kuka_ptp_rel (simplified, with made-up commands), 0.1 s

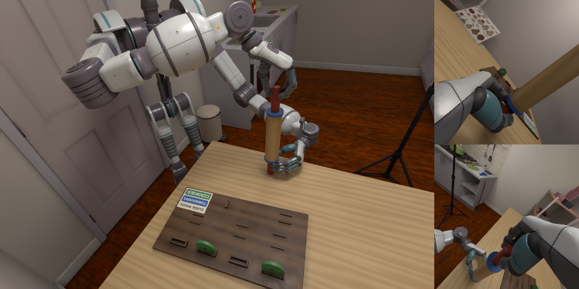R joints 101 23 -78 97 70 -73 39, 701 128 398, -1 1 -100, 81 59 -1, 20, tips 23 39 153, 34 79 154, 9 79 154. L joints 35 19 -8 65 106 -77 -4, 701 138 69, -38 -92 -11, -93 38 0, 24, tips 21 -37 153, 29 -81 155, 7 -81 156. Torso joints 553. Base. Camera 1195 -381 773, -68 36 -64, 55 83 -11

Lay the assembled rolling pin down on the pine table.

R: PTP_REL {A1 -0.02, A2 0.07, A3 0.04, A4 0.02, A5 0.18, A6 0.06, A7 -0.46}
R: GRIP(4.5)
L: GRIP(11.5)
L: SET_thumb({thumb_x -0.4, thumb_y 8.7, thumb_z 2.1})
L: SET_index({index_x 0.0, index_y -6.5, index_z 1.5})
L: SET_middle({middle_x 0.2, middle_y -4.1, middle_z 1.5})
